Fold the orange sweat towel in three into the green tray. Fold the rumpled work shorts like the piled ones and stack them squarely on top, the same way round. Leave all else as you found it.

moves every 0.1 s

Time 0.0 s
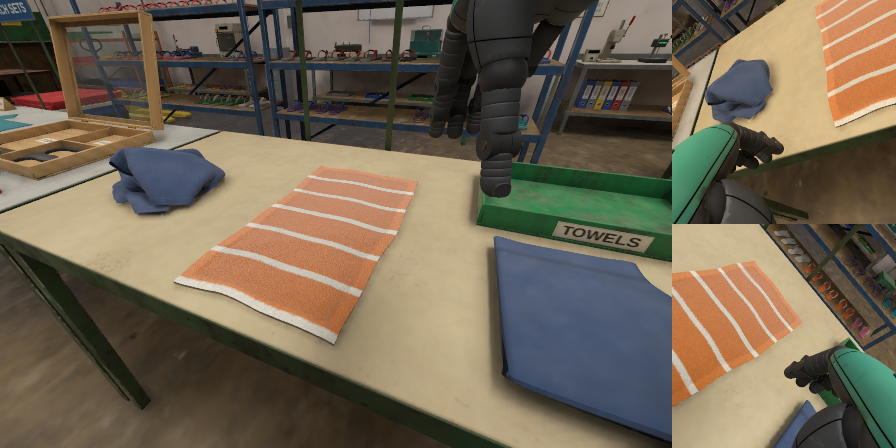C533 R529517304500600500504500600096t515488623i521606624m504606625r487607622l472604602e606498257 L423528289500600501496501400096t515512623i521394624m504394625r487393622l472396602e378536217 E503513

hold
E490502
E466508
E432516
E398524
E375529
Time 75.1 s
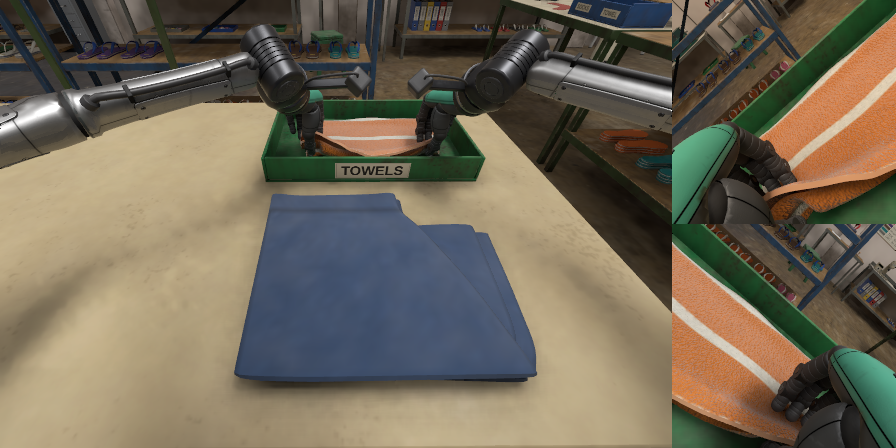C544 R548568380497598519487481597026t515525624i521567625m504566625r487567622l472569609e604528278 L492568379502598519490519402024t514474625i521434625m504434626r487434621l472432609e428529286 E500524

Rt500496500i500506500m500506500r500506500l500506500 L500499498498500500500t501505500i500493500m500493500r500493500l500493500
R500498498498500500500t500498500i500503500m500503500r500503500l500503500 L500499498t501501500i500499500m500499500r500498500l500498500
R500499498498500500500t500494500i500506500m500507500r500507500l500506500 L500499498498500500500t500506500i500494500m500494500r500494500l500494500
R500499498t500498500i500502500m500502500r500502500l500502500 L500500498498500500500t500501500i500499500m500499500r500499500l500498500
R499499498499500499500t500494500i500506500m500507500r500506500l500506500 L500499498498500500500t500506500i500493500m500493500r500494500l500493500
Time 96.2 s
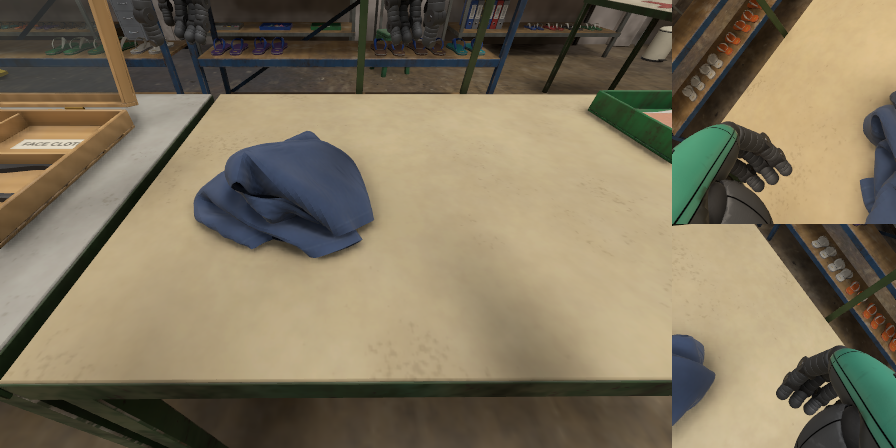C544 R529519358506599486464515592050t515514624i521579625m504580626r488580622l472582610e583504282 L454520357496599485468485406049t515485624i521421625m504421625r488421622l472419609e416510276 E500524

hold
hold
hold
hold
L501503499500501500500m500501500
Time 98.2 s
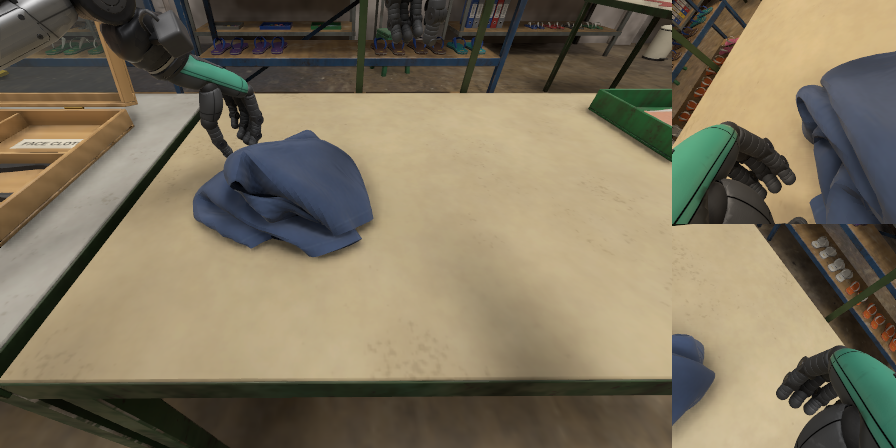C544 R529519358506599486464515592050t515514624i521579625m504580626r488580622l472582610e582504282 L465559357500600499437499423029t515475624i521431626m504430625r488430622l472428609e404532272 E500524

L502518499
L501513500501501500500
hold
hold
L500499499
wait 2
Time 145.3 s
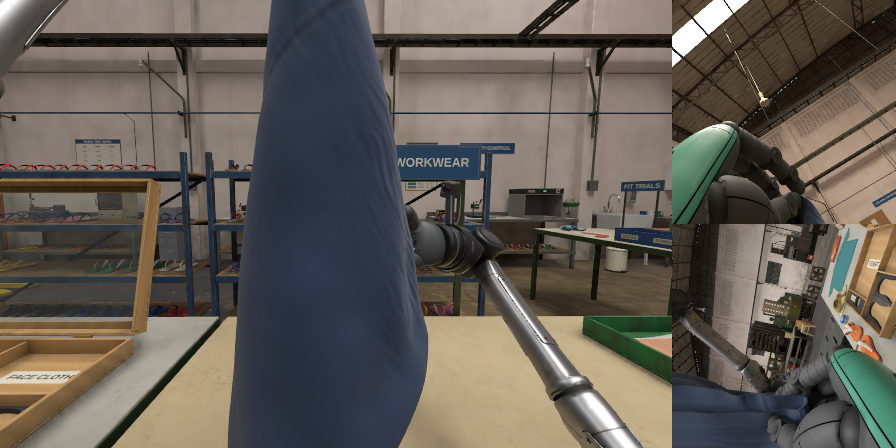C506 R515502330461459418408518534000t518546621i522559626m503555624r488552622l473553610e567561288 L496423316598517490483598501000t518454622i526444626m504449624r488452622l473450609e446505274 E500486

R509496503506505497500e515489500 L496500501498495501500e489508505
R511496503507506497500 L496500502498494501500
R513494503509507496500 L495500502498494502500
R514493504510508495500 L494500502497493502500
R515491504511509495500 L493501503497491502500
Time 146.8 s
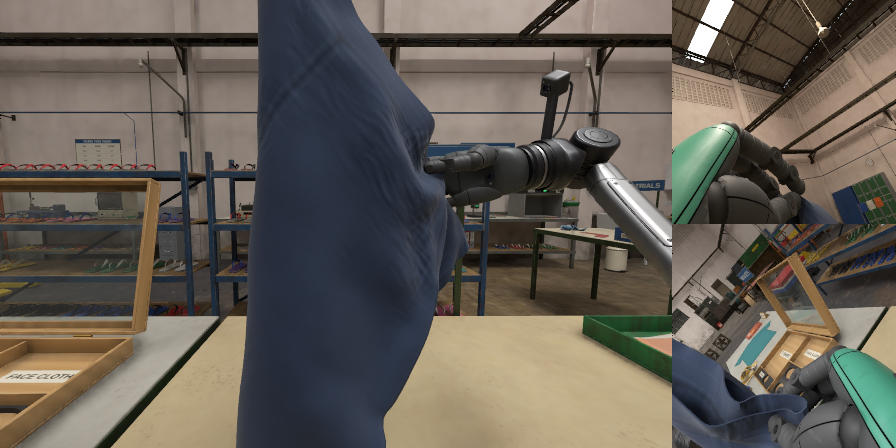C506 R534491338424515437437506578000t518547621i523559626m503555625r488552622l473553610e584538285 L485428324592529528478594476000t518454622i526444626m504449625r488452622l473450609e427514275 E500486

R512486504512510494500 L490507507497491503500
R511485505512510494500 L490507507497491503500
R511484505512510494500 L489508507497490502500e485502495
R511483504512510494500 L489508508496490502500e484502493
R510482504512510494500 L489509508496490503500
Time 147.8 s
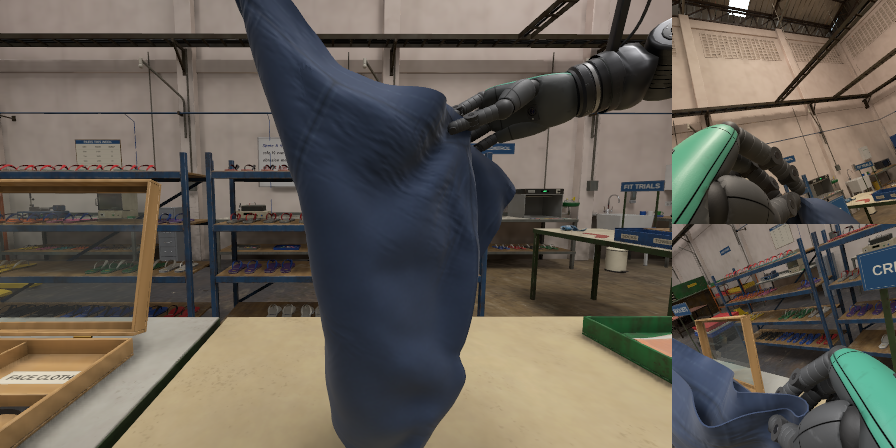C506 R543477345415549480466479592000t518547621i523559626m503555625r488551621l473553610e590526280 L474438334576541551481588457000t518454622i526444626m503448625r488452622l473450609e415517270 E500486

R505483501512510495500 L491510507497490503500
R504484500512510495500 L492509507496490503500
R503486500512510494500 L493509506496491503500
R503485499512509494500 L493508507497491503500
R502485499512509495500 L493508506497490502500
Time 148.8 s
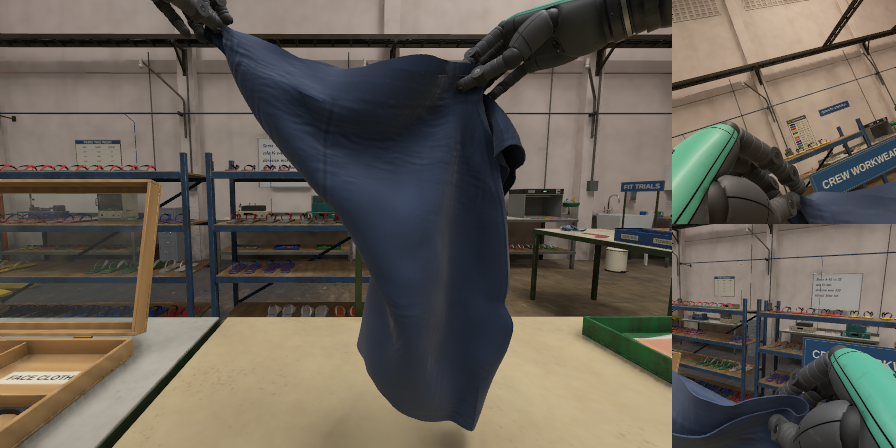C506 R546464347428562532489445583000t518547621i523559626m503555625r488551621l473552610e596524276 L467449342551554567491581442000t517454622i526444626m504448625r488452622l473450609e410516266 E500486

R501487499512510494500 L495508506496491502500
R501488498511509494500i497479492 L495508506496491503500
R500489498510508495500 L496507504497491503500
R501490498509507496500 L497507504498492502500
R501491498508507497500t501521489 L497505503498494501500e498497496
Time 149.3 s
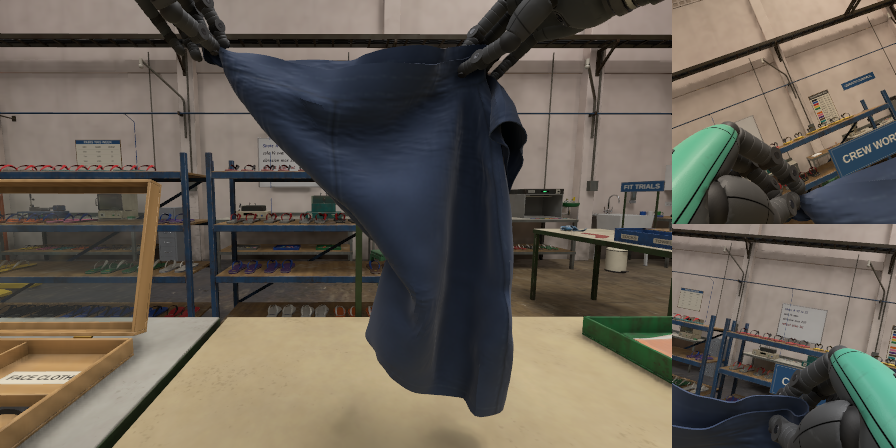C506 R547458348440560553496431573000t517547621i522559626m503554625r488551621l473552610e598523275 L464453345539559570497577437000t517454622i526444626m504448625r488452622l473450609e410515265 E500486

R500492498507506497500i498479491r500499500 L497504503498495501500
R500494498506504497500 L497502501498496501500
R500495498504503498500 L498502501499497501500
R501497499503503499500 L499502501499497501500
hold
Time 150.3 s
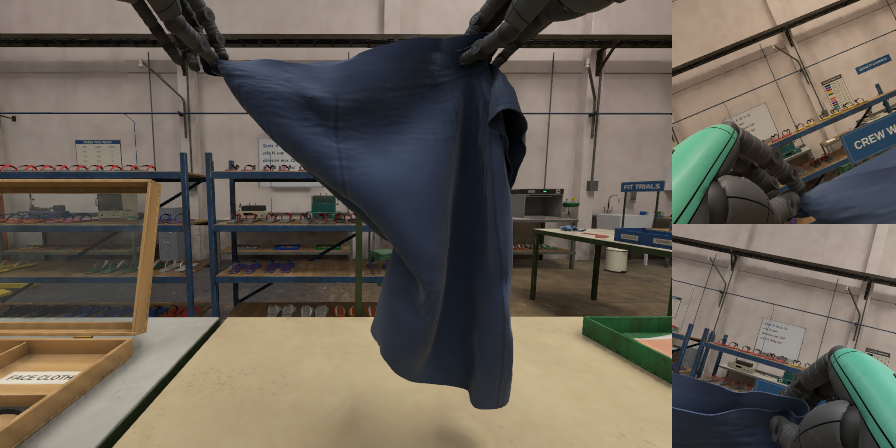C506 R547455348447556563499425566000t516547621i520559626m503554625r488550621l473552610e599524274 L463455346533562571501575434000t517454622i526444626m504448625r488452622l473450609e410514264 E500486

hold
hold
hold
hold
hold
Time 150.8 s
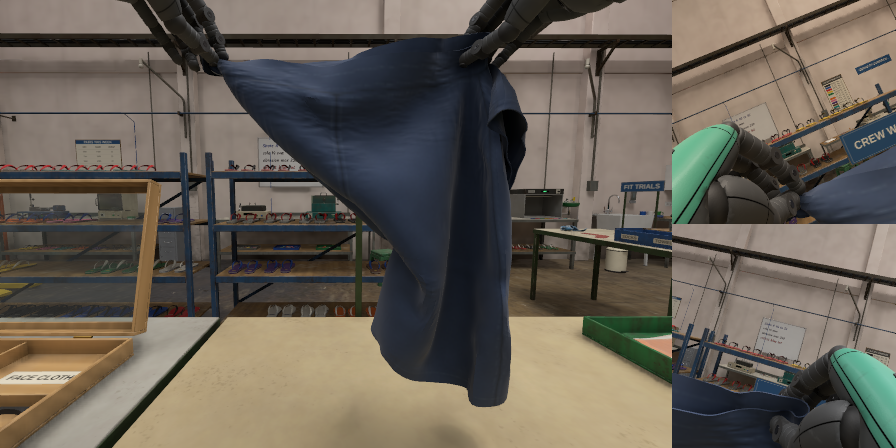C506 R547455348447556563499425566000t516547621i520559626m503554625r488550621l473552610e599524274 L463455346533562571501575434000t517454622i526444626m504448625r488452622l473450609e410514264 E500486

hold
hold
hold
hold
hold
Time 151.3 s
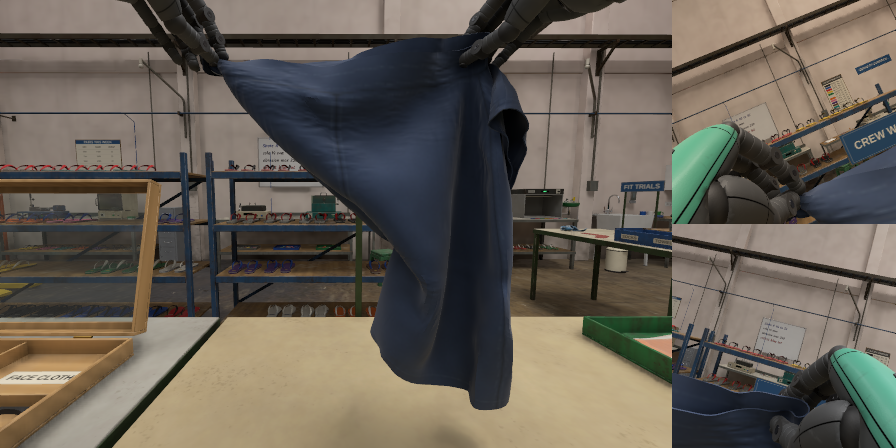C506 R547455348447556563499425566000t516547621i520559626m503554625r488550621l473552610e599524274 L463455346533562571501575434000t517454622i526444626m504448625r488452622l473450609e410514264 E500486

hold
hold
hold
hold
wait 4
R499500499
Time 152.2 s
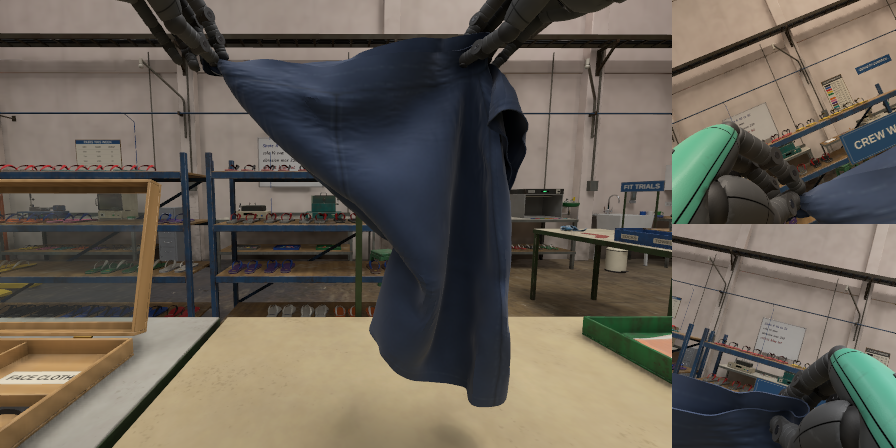C506 R547455348447556563499425566000t516547621i520559626m503554625r488550621l473552610e599524274 L463455346533562571501575434000t517454622i526444626m504448625r488452622l473450609e410514264 E500486

R497500499
R496500499
R495500499
R495501499
R496501499
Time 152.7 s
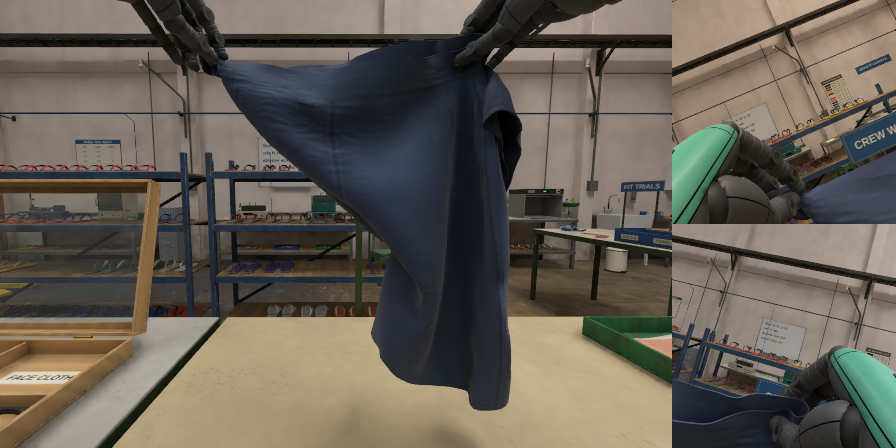C506 R545456348447556563499425566000t516547621i520559626m503554625r488550621l473552610e598524275 L463455346533562571501575434000t517454622i526444626m504448625r488452622l473450609e410514264 E500486

R498500499
hold
hold
hold
Rt502519491i500480492m502493497
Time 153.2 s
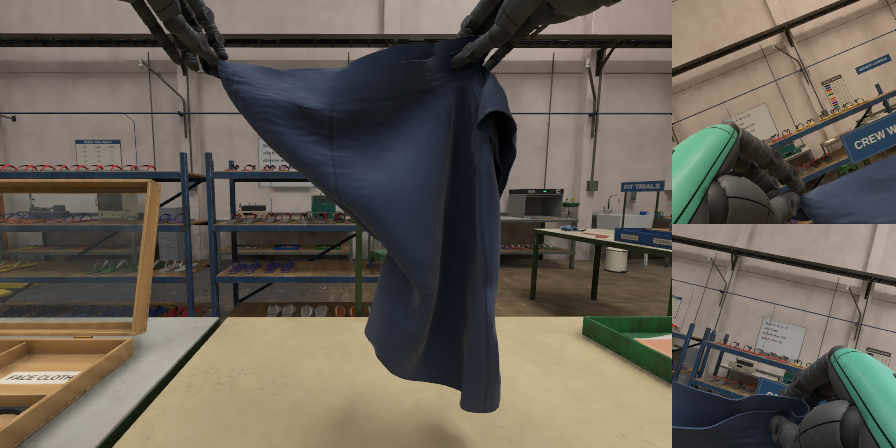C506 R544456348447556563499425566000t516547621i520559626m503554625r488550621l473552610e598524275 L463455346533562571501575434000t517454622i526444626m504448625r488452622l473450609e410514264 E500486

Rt501513495i501484494m501495498
Rt500508497i501486495m501496498
Rt499506498i500487496l500499500
Rt499504499i498489496m501497498
Rt498503500i498490497
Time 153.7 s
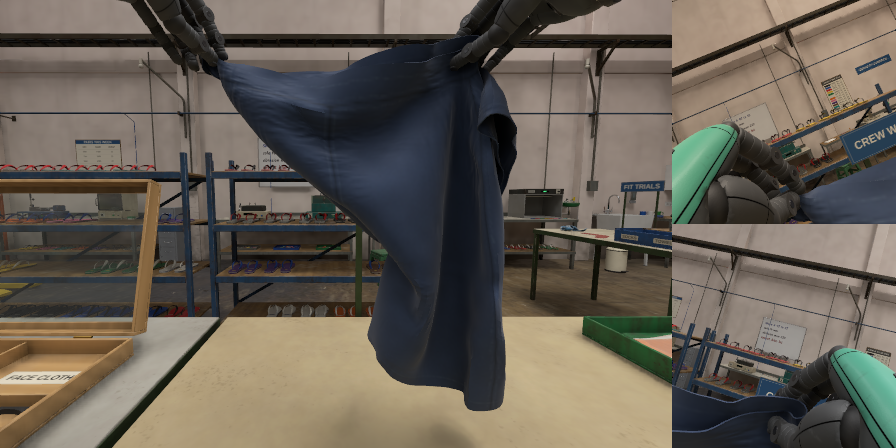C506 R544456348447556563499425566000t517545622i522559627m504555625r488550621l473552610e598524275 L463455346533562571501575434000t517454622i526444626m504448625r488452622l473450609e410514264 E500486

Rt498502500
Rt499502499i500492497m500498499
Ri500493498m500497499r500499500
Rl500499500
hold
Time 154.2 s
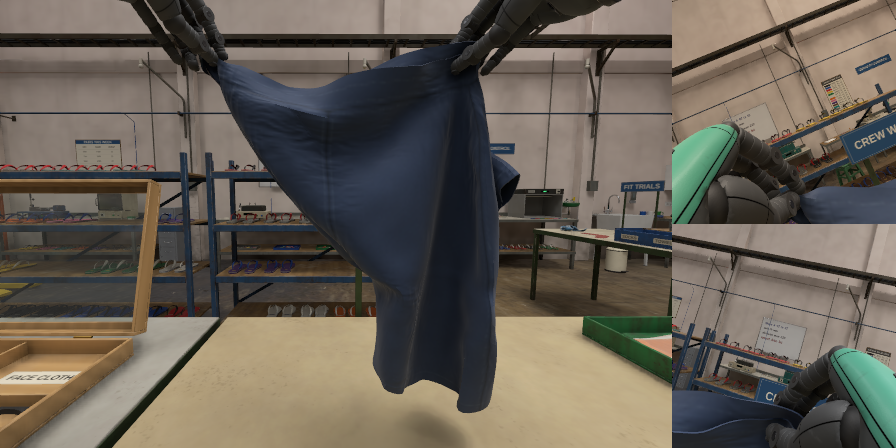C506 R544456348447556563499425566000t516540624i521555626m504553625r488549621l473551610e598524275 L463455346533562571501575434000t517454622i526444626m504448625r488452622l473450609e410514264 E500486

Rm500499500
Rt500505499
hold
hold
Rt500506498
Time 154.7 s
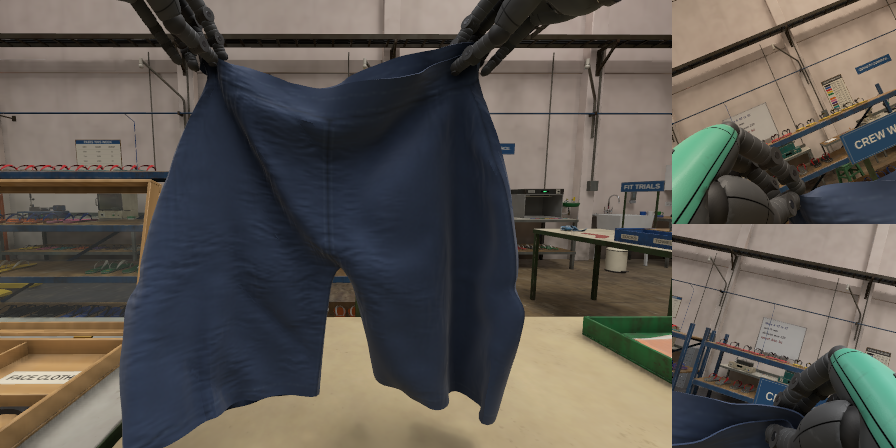C506 R544456348447556563499425566000t516540624i521555626m504553625r488549621l473550610e598524275 L463455346533562571501575434000t517454622i526444626m504448625r488452622l473450609e410514264 E500486

R500499499r500499500
hold
hold
R499499498
hold
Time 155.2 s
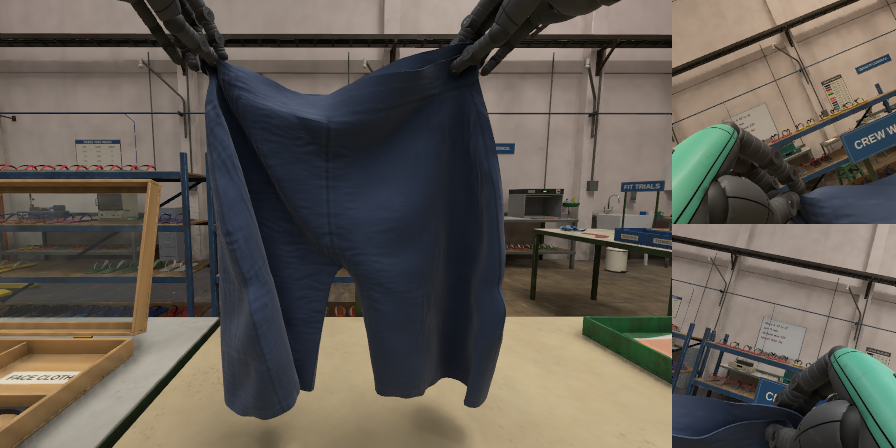C506 R544456348447556563499425566000t516540624i521555626m504553625r488548621l473550610e598524275 L463455346533562571501575434000t517454622i526444626m504448625r488452622l473450609e410514264 E500486

hold
hold
hold
hold
hold
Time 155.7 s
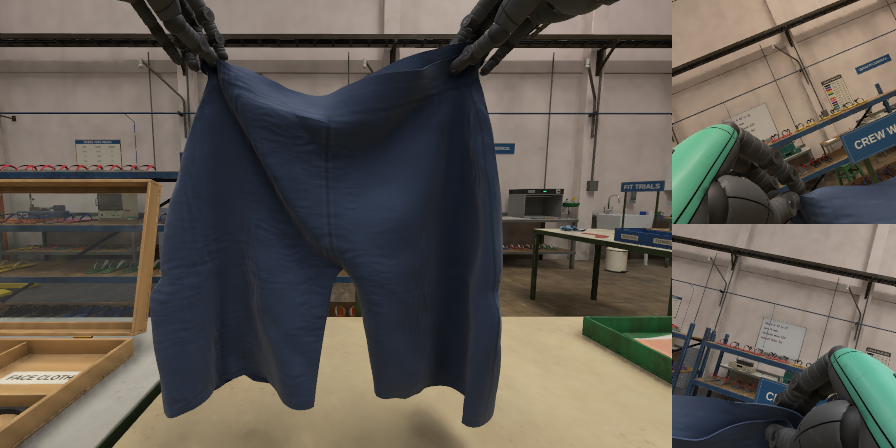C506 R544456347447556563499425566000t516540624i521555626m504553625r488548621l473550610e598524275 L463455346533562571501575434000t517454622i526444626m504448625r488452622l473450609e410514264 E500486

R502498499t500509497i499494498m500498499
R504498499t501518493i499489496m500496498
R506499499t503528487i499483493m500493497
R506499500t504531485i499482492m501492496
R506499500t503530485
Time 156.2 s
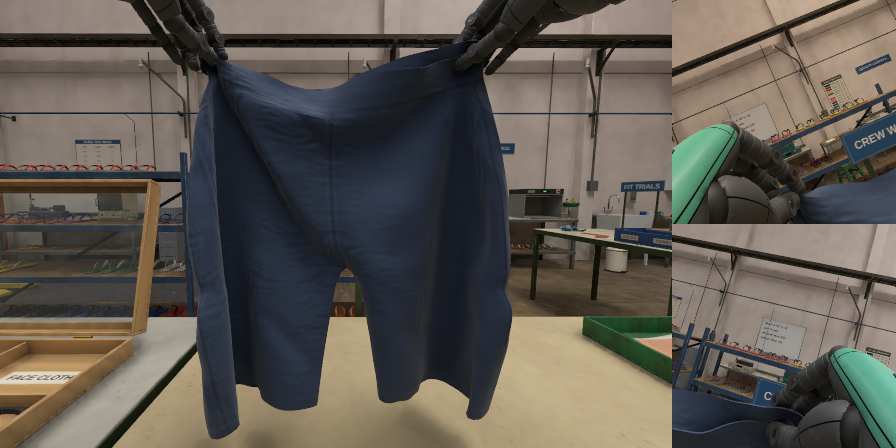C506 R546456347447556563499425566000t516543624i526553626m504552625r488548621l473550610e599524275 L463455346533562571501575434000t517454622i526444626m504448625r488452622l473450609e410514264 E500486

R505499499t503529485l500499500
R503499499i491486494m500492496
hold
Ri494484493r500499500
Ri499480491
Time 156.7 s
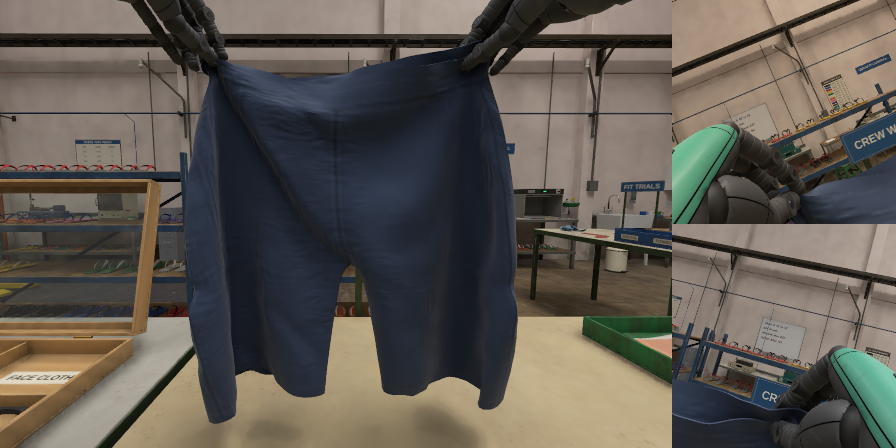C506 R547456348447556563499425566000t514545623i520555626m503553625r488548621l473549610e599524275 L463455346533562571501575434000t517454622i526444626m504448625r488452622l473450609e410514264 E500486

hold
hold
Ri494482491
Ri494483492
hold
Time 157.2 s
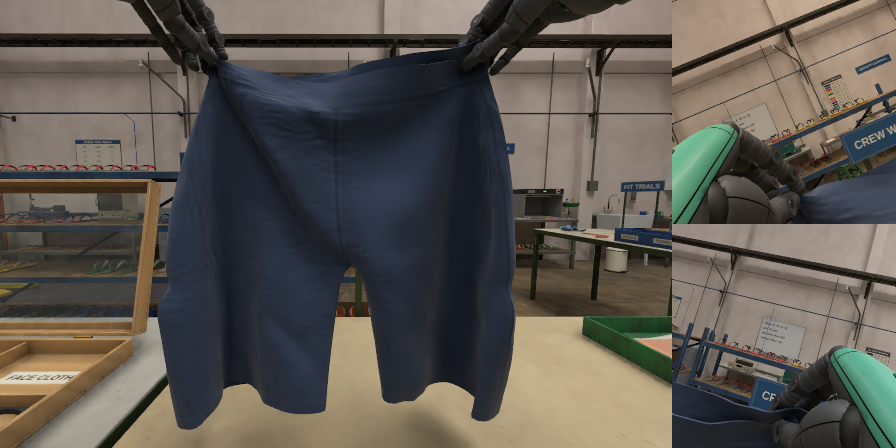C506 R547456348447556563499425566000t513545623i520554626m503554625r488547621l473549610e599524275 L463455346533562571501575434000t517454622i526444626m504448625r488452622l473450609e410514264 E500486

Rt506527486i500481491m502490495
hold
Ri502480491
hold
hold
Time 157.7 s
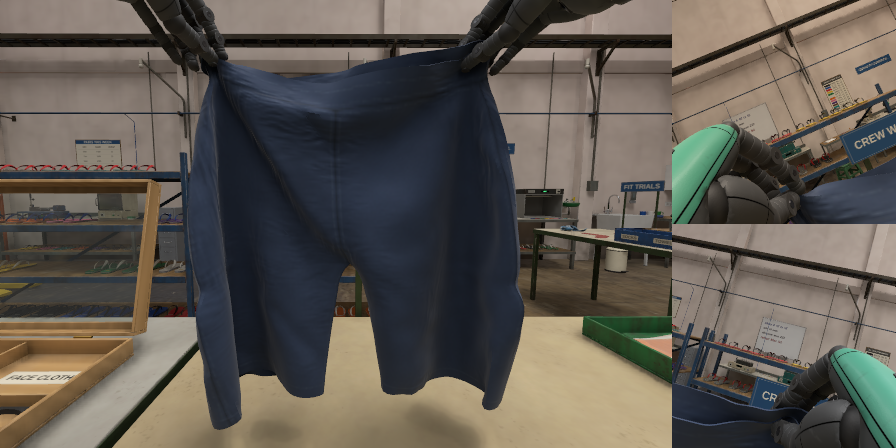C506 R547456348447556563499425566000t513545623i522555626m504555626r488547621l473549610e599524275 L463455346533562571501575434000t517454622i526444626m504448625r488452622l473450609e410514264 E500486

Rm501488494 B499497500
B497487500
B494473500
B490460500
B488452500
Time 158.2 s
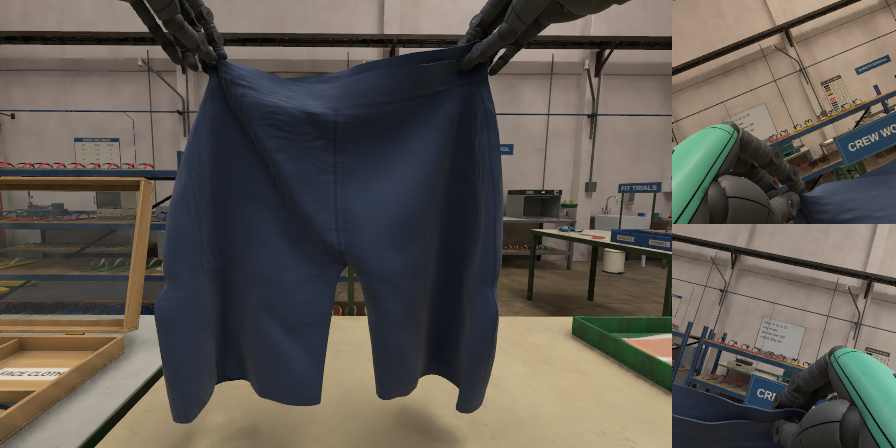C506 R547456348447557563498425566000t514545623i522555626m504555626r488547621l473549610e600524274 L463456346534562571501575434000t517454622i526444626m504448625r488452622l473450609e411514264 E500486

B488449500
B489452500
B490460500
B493472500
B497486500
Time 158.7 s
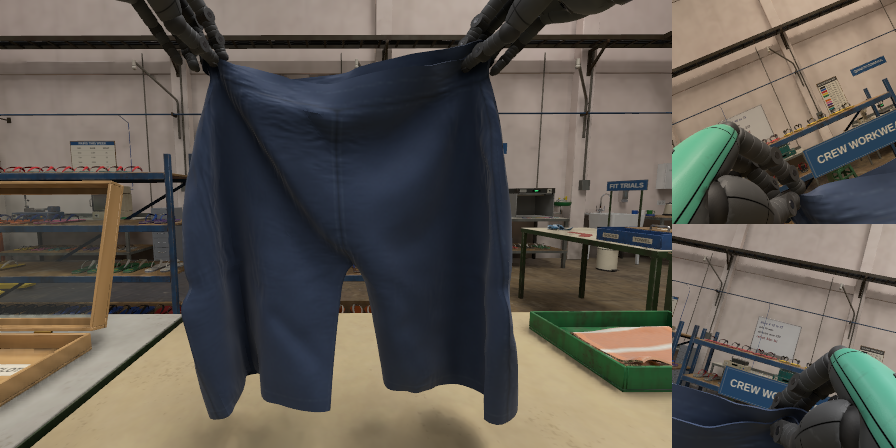C505 R547456348447556563499425566000t514545623i522555626m504555626r488547621l473549610e598524275 L463455346533562571501575434000t517454622i526444626m504448625r488452622l473450609e409514265 E500486

hold
hold
hold
hold
hold
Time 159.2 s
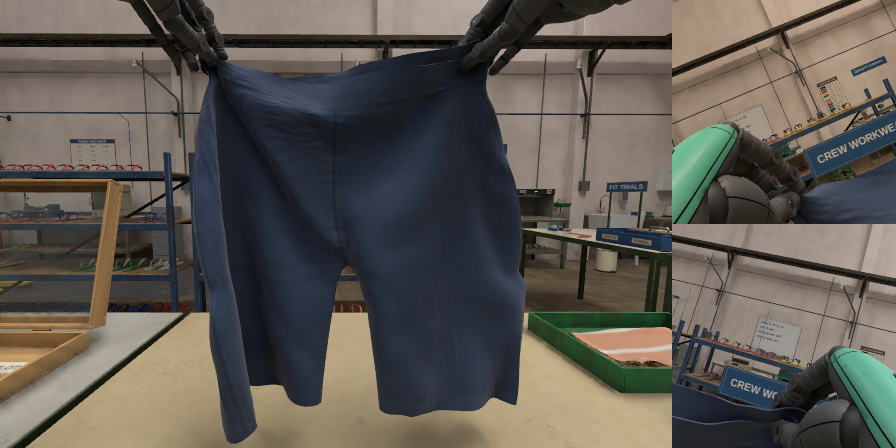C506 R547456348447557563499425566000t514545623i522555626m504555626r488547621l473549610e599524274 L463455346533562571501575434000t517454622i526444626m504448625r488452622l473450609e410514264 E500486

hold
hold
hold
hold
hold
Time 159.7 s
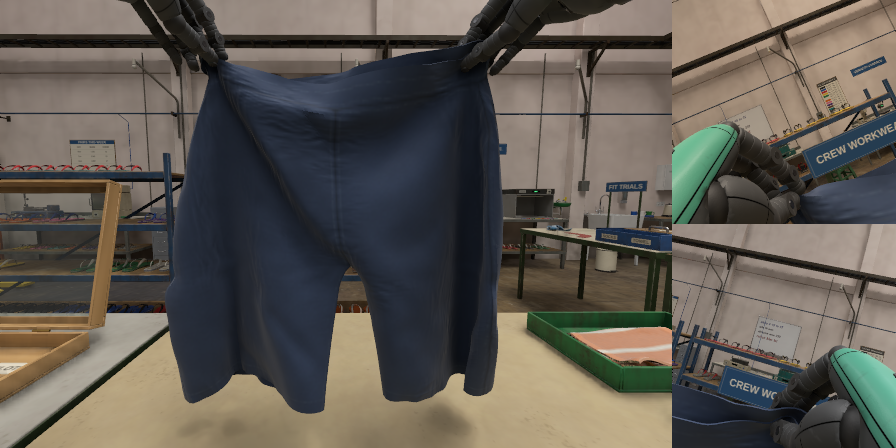C506 R547456348447556563499425566000t514545623i522555626m504555626r488547621l473549610e599524274 L463455346533562571501575434000t517454622i526444626m504448625r488452622l473450609e410514264 E500486

hold
E500511
E500537
E500572
E500603
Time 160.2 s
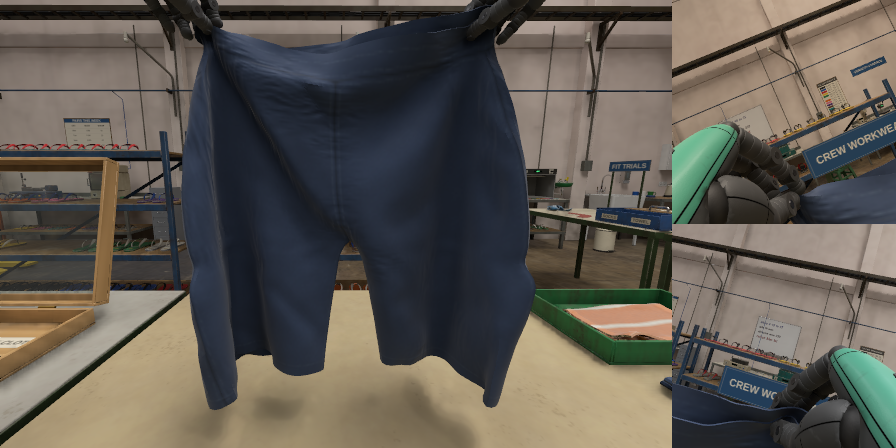C512 R547454347447556563499425566000t514545623i522555626m504555626r488547621l473549610e599522274 L463453346533562571501575434000t517454622i526444626m504448625r488452622l473450609e410511264 E500492

E500619
E500615
E500592
E500557
hold
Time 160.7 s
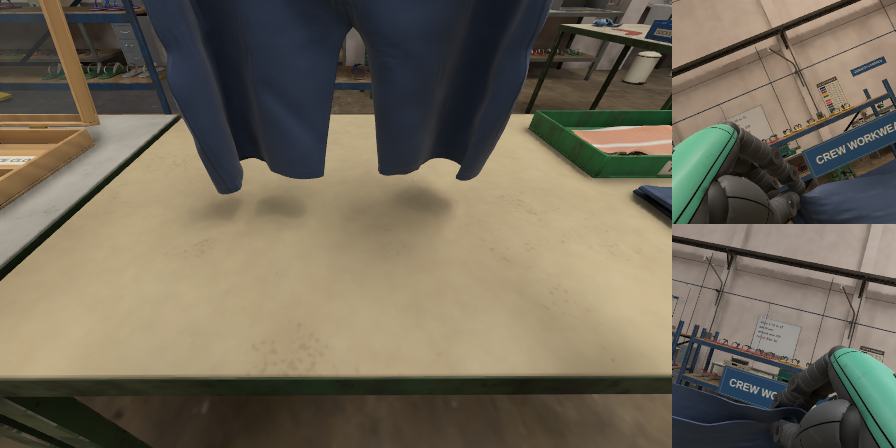C542 R547442350447556563499425566000t514545623i522555626m504555626r488547621l473549610e599510276 L463442348533562571501575434000t517454622i526444626m504448625r488452622l473450609e410500266 E500522

hold
hold
hold
hold
hold
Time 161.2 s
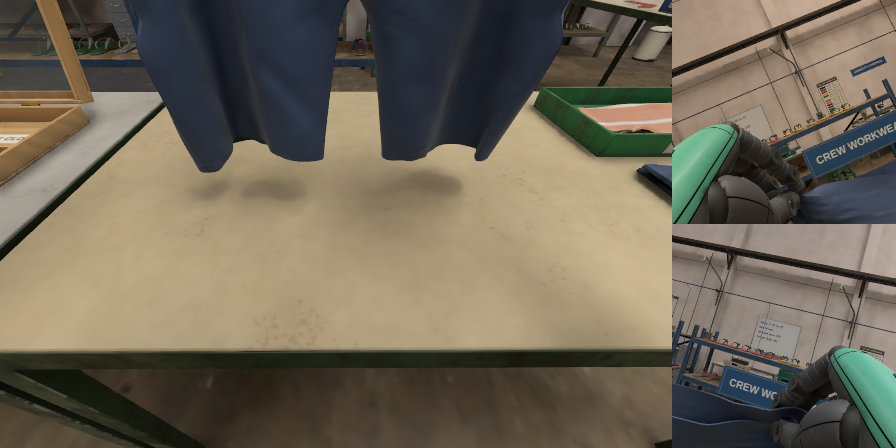C544 R547442350447556563499425566000t514545623i522555626m504555626r488547621l473549610e599510277 L463441349533562571501575434000t517454622i526444626m504448625r488452622l473450609e410499267 E500524

hold
hold
hold
hold
hold
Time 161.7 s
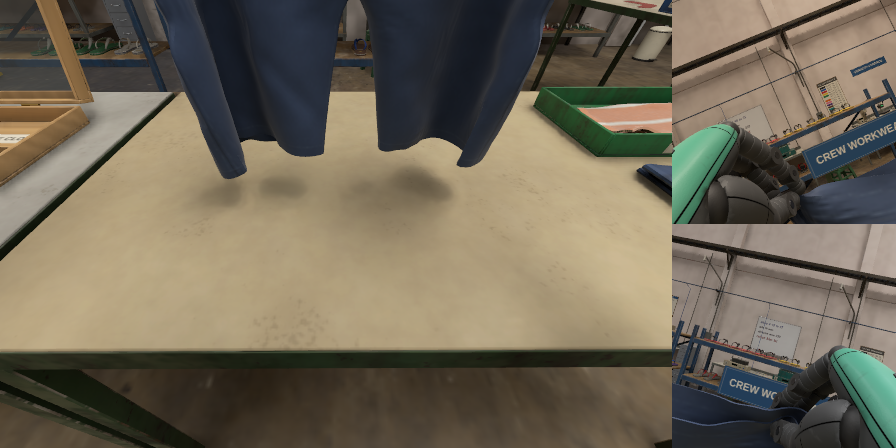C544 R547442350447556563499425566000t514545623i522555626m504555626r488547621l473549610e599510277 L463441349533562571501575434000t517454622i526444626m504448625r488452622l473450609e410499267 E500524

hold
hold
hold
hold
hold
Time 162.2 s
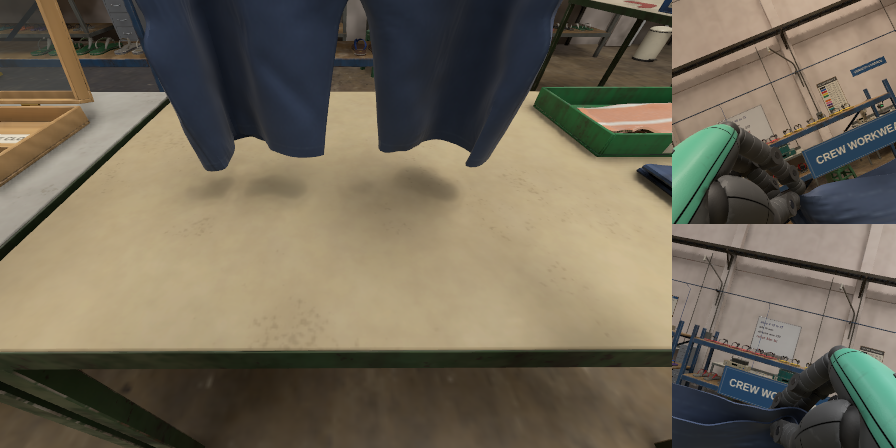C544 R547442350447556563499425566000t514545623i522555626m504555626r488547621l473549610e599510277 L463441349533562571501575434000t517454622i526444626m504448625r488452622l473450609e410499267 E500524

hold
hold
hold
hold
hold
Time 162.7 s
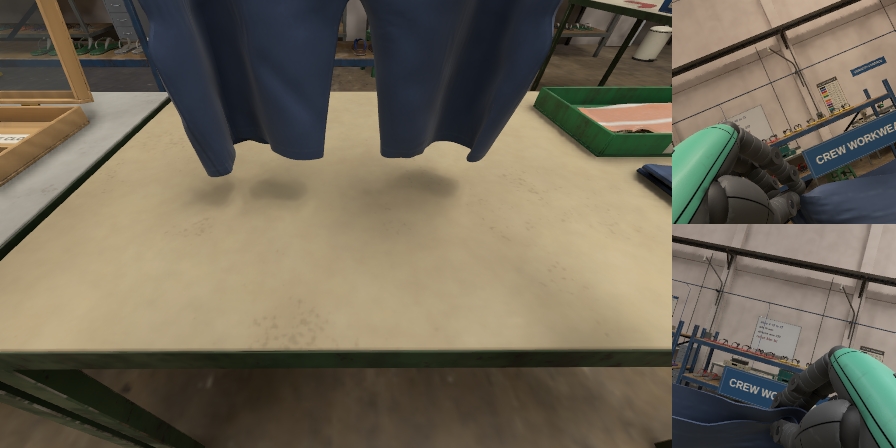C544 R547442350447556563499425566000t514545623i522555626m504555626r488547621l473549610e599510277 L463441349533562571501575434000t517454622i526444626m504448625r488452622l473450609e410499267 E500524

hold
hold
hold
hold
hold
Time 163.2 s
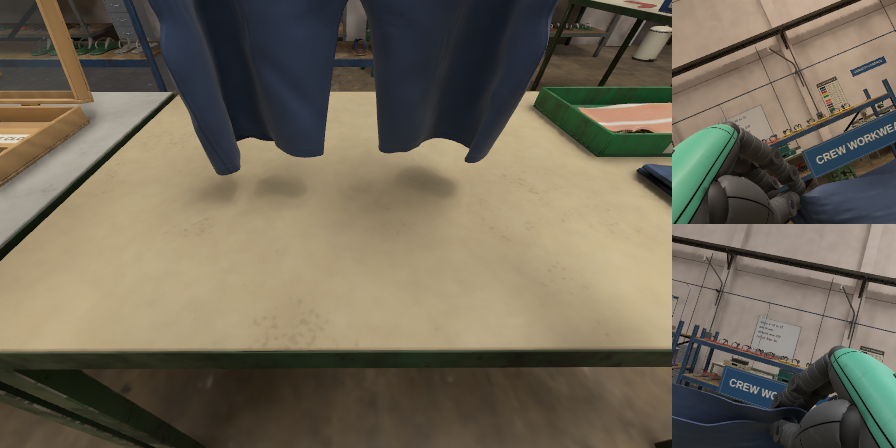C544 R547442350447556563499425566000t514545623i522555626m504555626r488547621l473549610e599510277 L463441349533562571501575434000t517454622i526444626m504448625r488452622l473450609e410499267 E500524

hold
hold
hold
hold
hold
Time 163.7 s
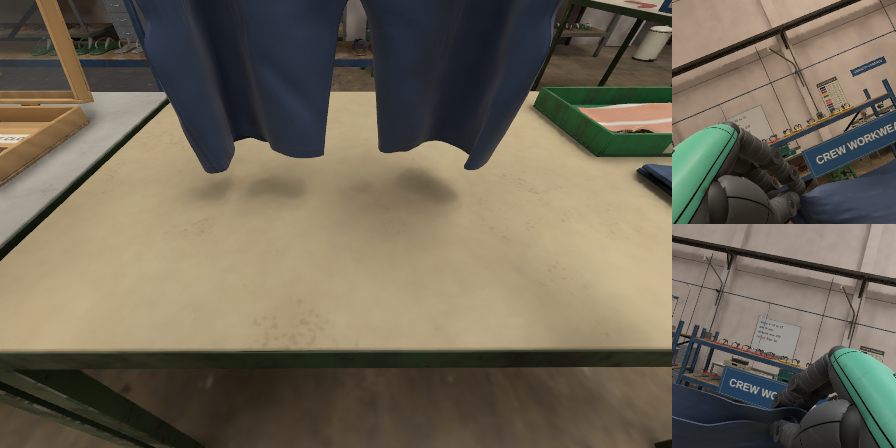C544 R547442350447556563499425566000t514545623i522555626m504555626r488547621l473549610e599510277 L463441349533562571501575434000t517454622i526444626m504448625r488452622l473450609e410499267 E500524

hold
hold
hold
hold
hold
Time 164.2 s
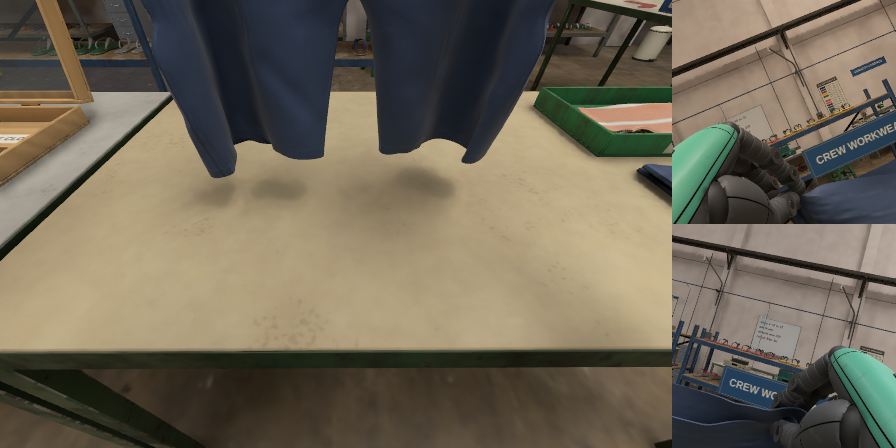C544 R547442350447556563499425566000t514545623i522555626m504555626r488547621l473549610e599510277 L463441349533562571501575434000t517454622i526444626m504448625r488452622l473450609e410499267 E500524

hold
hold
hold
hold
hold
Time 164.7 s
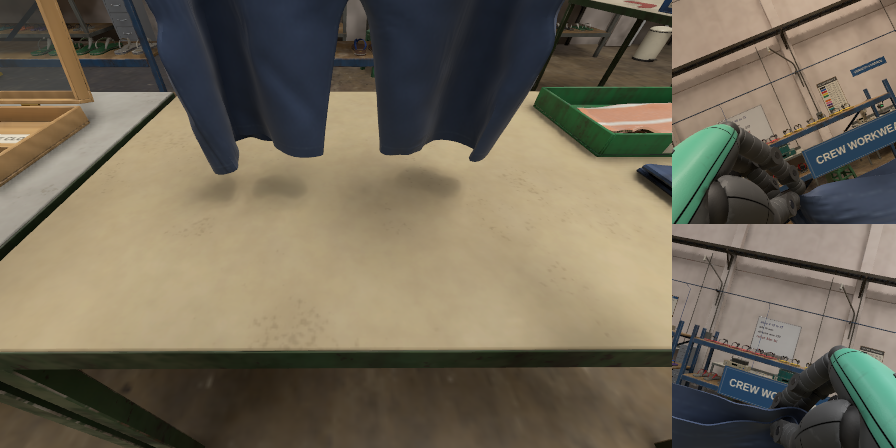C544 R547442350447556563499425566000t514545623i522555626m504555626r488547621l473549610e599510277 L463441349533562571501575434000t517454622i526444626m504448625r488452622l473450609e410499267 E500524

hold
hold
hold
hold
hold
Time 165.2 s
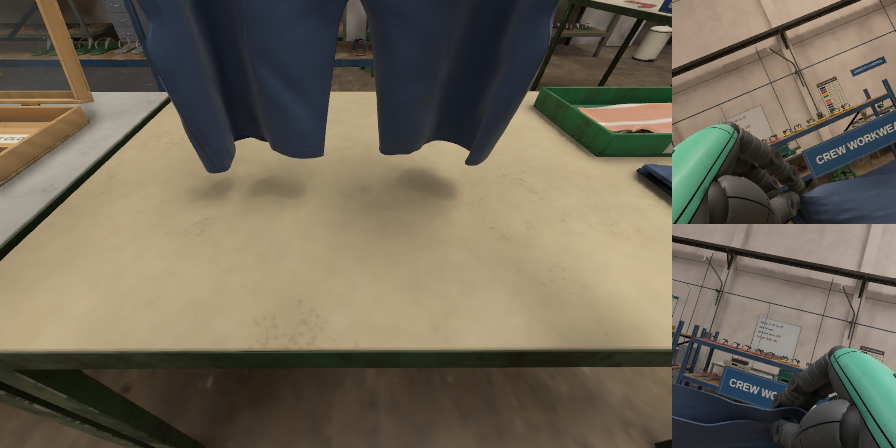C544 R547442350447556563499425566000t514545623i522555626m504555626r488547621l473549610e599510277 L463441349533562571501575434000t517454622i526444626m504448625r488452622l473450609e410499267 E500524

hold
hold
hold
hold
hold
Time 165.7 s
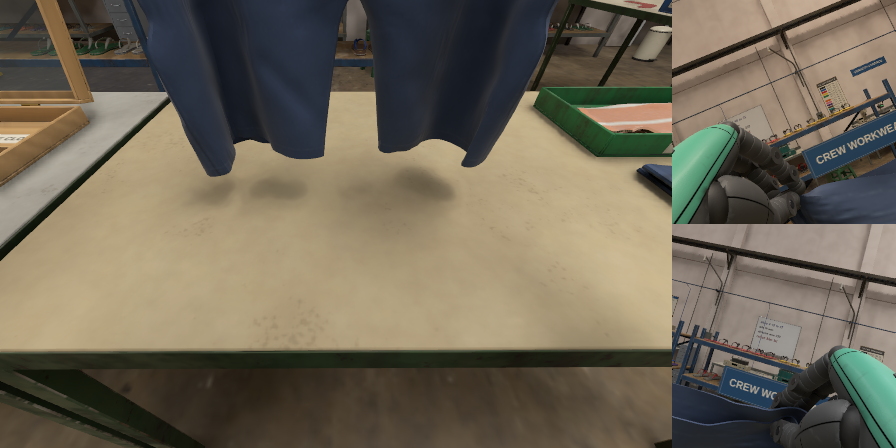C544 R547442350447556563499425566000t514545623i522555626m504555626r488547621l473549610e599510277 L463441349533562571501575434000t517454622i526444626m504448625r488452622l473450609e410499267 E500524

hold
hold
hold
hold
hold
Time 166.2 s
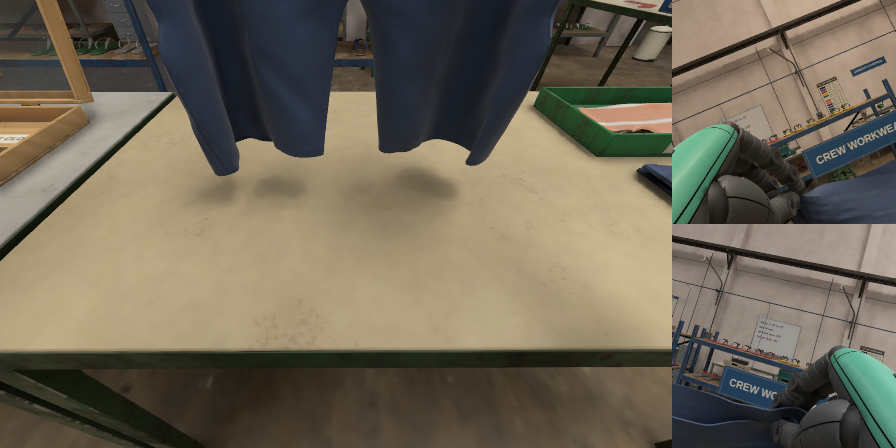C544 R547442350447556563499425566000t514545623i522555626m504555626r488547621l473549610e599510277 L463441349533562571501575434000t517454622i526444626m504448625r488452622l473450609e410499267 E500524

hold
hold
hold
hold
hold
